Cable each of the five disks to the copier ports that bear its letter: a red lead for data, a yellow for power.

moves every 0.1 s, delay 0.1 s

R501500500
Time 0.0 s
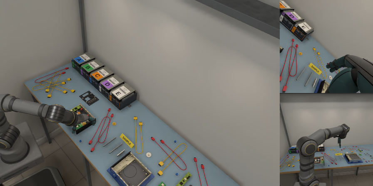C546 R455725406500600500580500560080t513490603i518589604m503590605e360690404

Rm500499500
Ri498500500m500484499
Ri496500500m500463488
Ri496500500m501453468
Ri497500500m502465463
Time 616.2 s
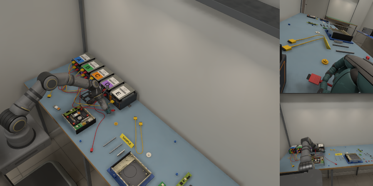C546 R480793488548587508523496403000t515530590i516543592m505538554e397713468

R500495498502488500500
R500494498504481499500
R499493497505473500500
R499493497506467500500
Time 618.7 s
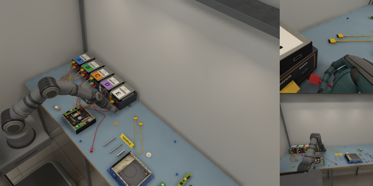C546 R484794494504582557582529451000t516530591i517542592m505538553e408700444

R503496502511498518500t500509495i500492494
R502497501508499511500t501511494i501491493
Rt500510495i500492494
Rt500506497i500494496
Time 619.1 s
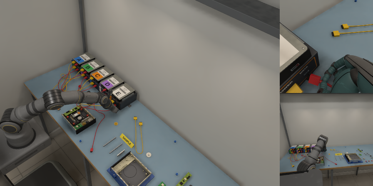C546 R484792495489575565576549457000t515530591i517542592m505538553e417706430

Rt500506498i501495497
hold
hold
hold
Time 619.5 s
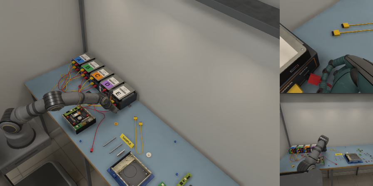C546 R484792495488574566575550458000t516530591i519541592m505538553e418706428

hold
R500500500499500500500
R499499501497501499500t499506497
R499499501493504498500
R498497501486508496500
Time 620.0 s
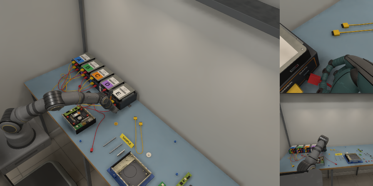C546 R484792495488575565575550457000t516530591i519541592m505538553e418706429

R497496501478511493500
R496494502472513491500
R497493502468514489500i498495496e478503555
R497493503467514489500t499507496i498494495
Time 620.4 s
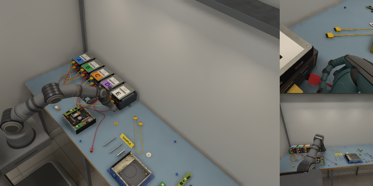C546 R484792495499587549572534440000t516530591i519541592m505538553e413704438

R498494503467513489500t499508496i498493495
R498495504473510491500t500509495i499492494
R498496503479507493500t500510495i500491494
R499497502t500511494i501490492
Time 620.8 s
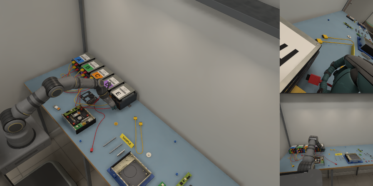C546 R483791495513598518566506425000t515530591i517542592m505538553e409708453

Rt500508496i501492495
R500499500497501499500t500505497i501494496
hold
hold
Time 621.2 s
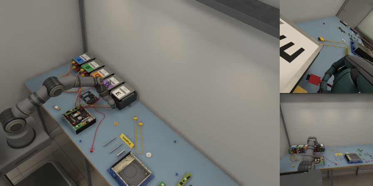C546 R483790495516598510564498423000t515530591i517542592m505538553e408712457

hold
R501500499501498499500
R501500499503496498500
R501500499504495497500
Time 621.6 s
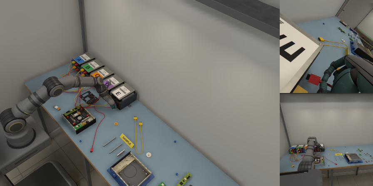C546 R483790495516598510565497424000t516530591i518542592m505538553e408712457

R501499499504495497500
R500499500503496498500
hold
hold
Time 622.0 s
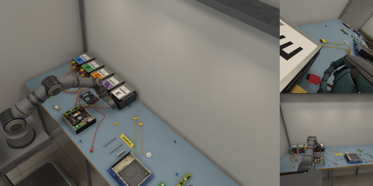C546 R484790495518597514568498426000t516530591i518542592m505538553e407709456

hold
hold
R501500500i500495497
R501499501t500505498m500500501
R502499501i499496497
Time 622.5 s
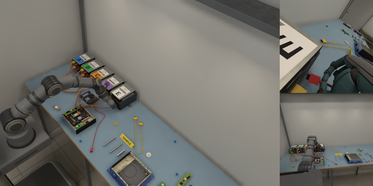C546 R484790495518597515568498427000t516530591i518542592m505538553e407709456

R502499502m500500502
R502499502t499504498
R502500502m500499502
R502500502
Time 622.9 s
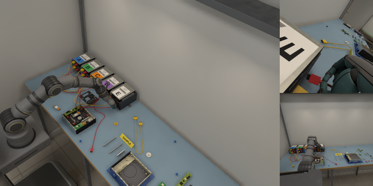C546 R484790495518597515568498427000t515530591i516542592m505538554e407709456

R503501501i501496498
Rm500500501
hold
hold
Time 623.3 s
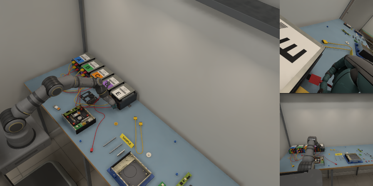C546 R485790496518597515568498427000t515530591i516542592m505537556e408710456

Rt500505498i500495497
Rm500500499
Rt500506497
Ri501494496m500501498
Rt500507497
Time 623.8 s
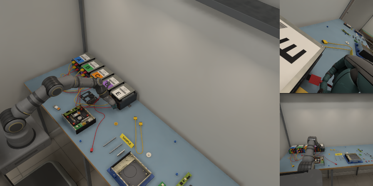C546 R485790496518597515568498427000t515530591i516542592m505537555e408710456

Rm500501498
R501500501
hold
R502500502
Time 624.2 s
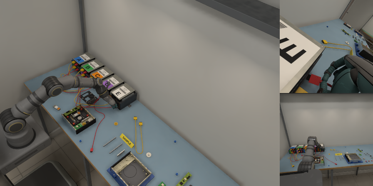C546 R485790496518597515568498427000t515530591i517542592m505538553e408710456

hold
R503500503
R503501503
Rt501506497i500494496
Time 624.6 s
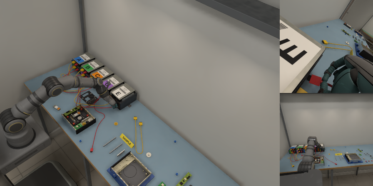C546 R485790496518597515568498427000t514531591i517542592m505538553e408711456

R502500502
hold
hold
hold
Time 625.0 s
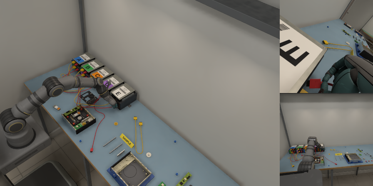C546 R486790496518597515568498427000t514531590i516542592m505538553e408711457

R501500501
R502500502
R503500502
R503500503
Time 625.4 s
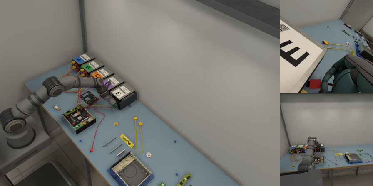C546 R486790497518597515568498427000t514531590i516542592m505538553e408711457

hold
hold
hold
hold
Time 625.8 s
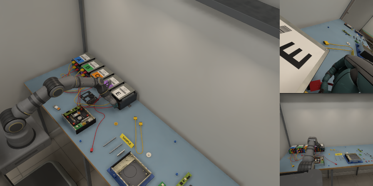C546 R486790497518597515568498427000t513531590i516542592m505538553e408712457

R499500499t502507497i502493496
R498500497t502508496i502492495
R497500496
R496500495i502493495
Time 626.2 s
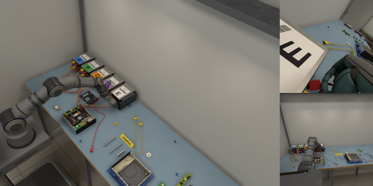C546 R486790497518597515568498427000t513531591i516542592m505538553e408712457

Rt502505498i501495497
Rt502504498i501496497
Rm500499501
R500500499
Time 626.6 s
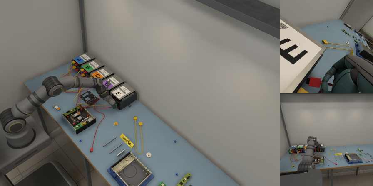C546 R485790496518597515568498427000t514531591i516542592m505538553e408710456

hold
Rm500500501
R500500499501500499500
R499500499502501499500
R498499498504503497500
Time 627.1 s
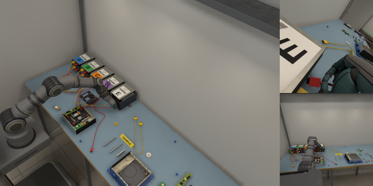C546 R485791496518597515568498427000t514531590i516542592m505537554e408710456

R497499498508507495500
R497498497511510494500
R497498497511510493500
R498499497509508494500
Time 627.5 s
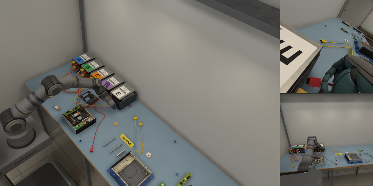C546 R484790496523595520564500423000t514531590i516542592m505537555e407708456

R498499498506505496500
hold
hold
hold
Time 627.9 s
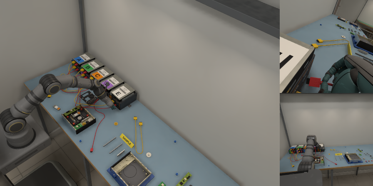C546 R484790495530592526559504419000t514531590i516542592m505537555e405706455

hold
R501500500
R502499500i501496498
R503499501m500500501
R503499502t501503499
R503500502m500500501
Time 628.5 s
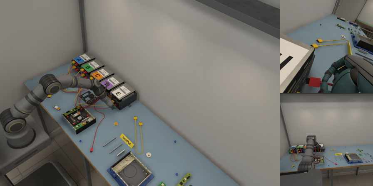C546 R484790495530592526559504419000t514530591i517542592m505537555e405706455

R503500502m500500501
R503500501
R503500501
hold
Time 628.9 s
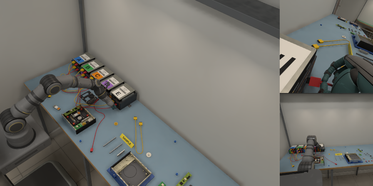C546 R485790496530592526559504419000t514530591i517542592m505537556e406707456

Rt501504498
R502500501t501505498i500496497m500500499
Ri500495497
Rt501506497m500500498
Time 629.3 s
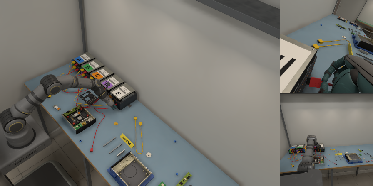C546 R485790496530592526559504419000t514530591i517542592m505537556e406707456

Ri500494496
Rm500501498
hold
hold
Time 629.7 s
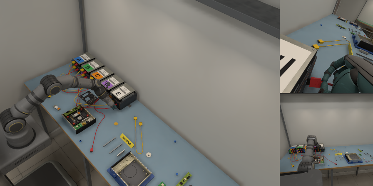C546 R485790496530592526559504419000t514531591i517541591m505537554e406708456

hold
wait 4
R502500502499498502500
R503500503497495504500
R503500503496492506500
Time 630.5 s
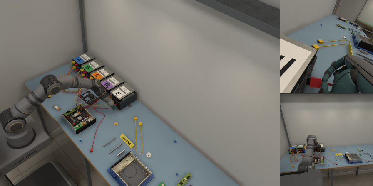C546 R485790496530592526559504419000t514531590i517542591m505538553e406708456

R503500503496491507500
R503500503496492506500
hold
hold
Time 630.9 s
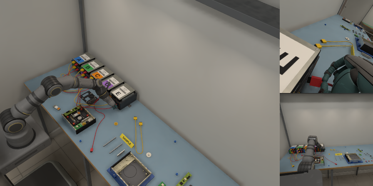C546 R486790496522595524565504424000t514531590i517542591m505538553e408708454

hold
R501500503500499501500
hold
hold
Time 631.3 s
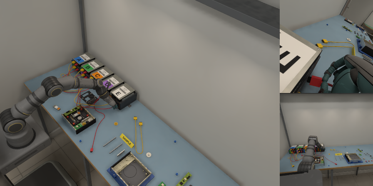C546 R486790496520595523566504425000t514531590i517542591m505538553e408708454

hold
hold
R502501504
R503501504
R503501505
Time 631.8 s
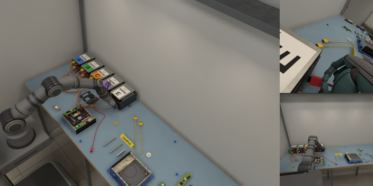C546 R486790496519595523566505425000t514531590i517541591m505538553e408708454

R504500506
hold
Rt502506497
hold
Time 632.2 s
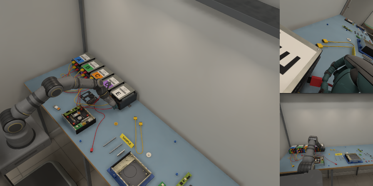C546 R486790496519595523566505425000t514531590i517542591m505538553e408709454

hold
R503500506504499503500
R503500506508499507500
R503501506513500513500
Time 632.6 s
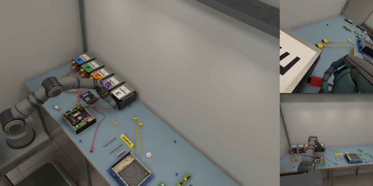C546 R486790496519595523566505425000t514531590i517542591m505538553e408709454

R503501506518500518500
R503502506522500522500
R503503506524499524500
R504502505525499525500e527520463
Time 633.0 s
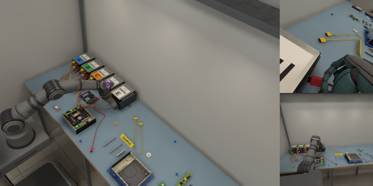C546 R486790496505593537564526427000t514531590i517542591m505538553e412709447

R504502505526499525500e528528461
R504502505526499525500e528536461
R505501505526499524500e525542465
R505500505523500521500e520542472
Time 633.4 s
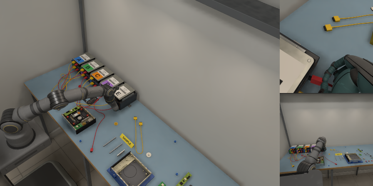C546 R485791496482579559553558438000t514531590i517542591m505538553e420715436

R505499505519500517500e515538481
R504499505513500511500
hold
hold
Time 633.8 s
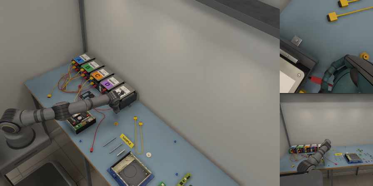C546 R485790496469560574540578453000t514531590i517542591m505538553e426725428

hold
R501500507501500501500
hold
hold
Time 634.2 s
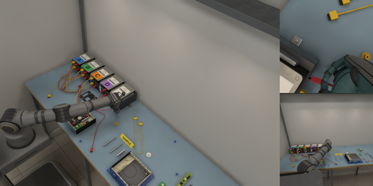C546 R485790496468557575538581455000t514531590i517542591m505538553e426727427

hold
R499501505t502507497
R496501503t502508497i501492496
R494501501e500497491
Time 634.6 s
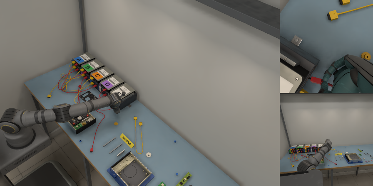C546 R485790496468557576538581455000t514531590i517542591m505538553e426727427

R494500499t502508496e500498489
R495500497
Rt503508496i502493495
Rt502505497i501495497
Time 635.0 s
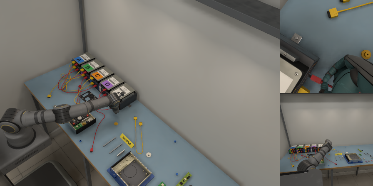C546 R484790496468557576538581455000t513530591i516541591m505538553e426726424

Rt502505498i501496498
Rm500499501
hold
Ri500496497
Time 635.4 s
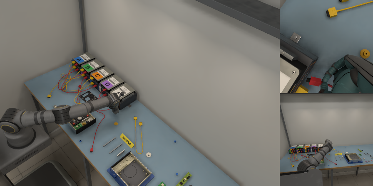C546 R483790496467557576538581455000t513530591i517541592m505538553e426726423

Rm500500501
hold
hold
R499499499497502498500
R496498497494504495500
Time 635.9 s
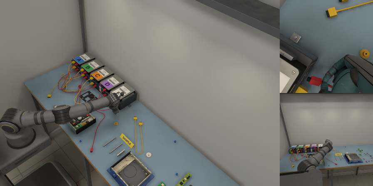C546 R483790496467557576538581455000t513531591i516541592m506537554e426726423

R492497494488508489500
R488497491483512484500
R486499488478516480500
R487501487475518478500i501495497
